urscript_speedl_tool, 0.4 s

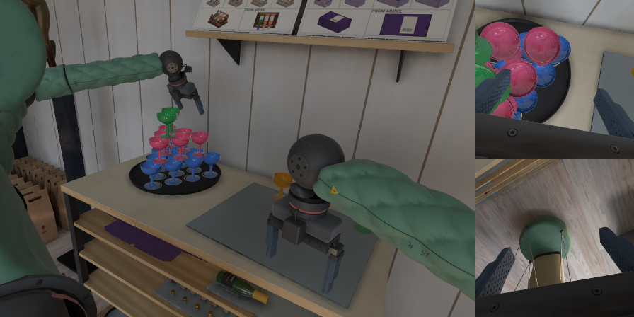R 133 376 430, 0 100 0, 72 0 -69, 110. L -177 267 1201, 29 87 40, 82 0 -58, 108. Base. Camera 611, 2 37 93, 100 -6 0

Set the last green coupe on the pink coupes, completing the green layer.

speedl(in_tool([0.000, 0.000, 0.000, 0.00, 0.00, 0.00]), a=5) # right
rq_move(0) # right
speedl(in_tool([0.002, 0.226, 0.075, -0.02, 0.01, 0.05]), a=5) # left
rq_move(5) # left
set_base([0.000, 0.000, 0.000])
